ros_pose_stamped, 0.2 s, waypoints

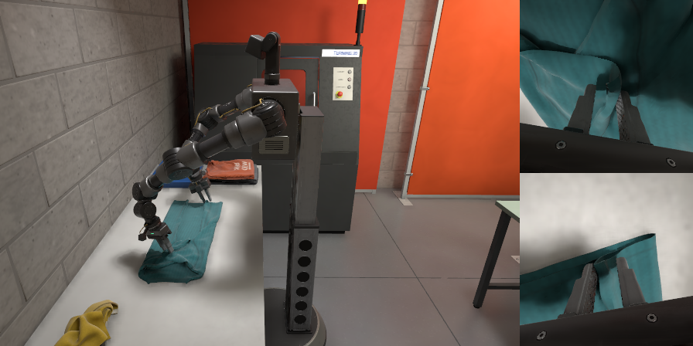R 386 -285 33, -37 1 -93, -93 3 37, 25. L 493 199 41, -37 0 -93, 78 -54 -32, 26. Base. Camera 120 1465 934, -2 -92 -39, -100 1 1
right_pose: {position: {x: 0.3860, y: -0.2850, z: 0.0326}, orientation: {x: 0.684, y: -0.704, z: -0.135, w: 0.133}}
right_gripper: {position: 0.0255}
left_pose: {position: {x: 0.4927, y: 0.1987, z: 0.0411}, orientation: {x: -0.861, y: -0.473, z: 0.165, w: 0.093}}
left_gripper: {position: 0.0262}
base: {forward: 0.0000, left: 0.0000, turn_left: 0.000}

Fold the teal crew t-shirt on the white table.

right_pose: {position: {x: 0.4118, y: -0.2831, z: 0.0446}, orientation: {x: 0.699, y: -0.694, z: -0.124, w: 0.125}}
left_pose: {position: {x: 0.5116, y: 0.1834, z: 0.0512}, orientation: {x: -0.869, y: -0.467, z: 0.142, w: 0.081}}
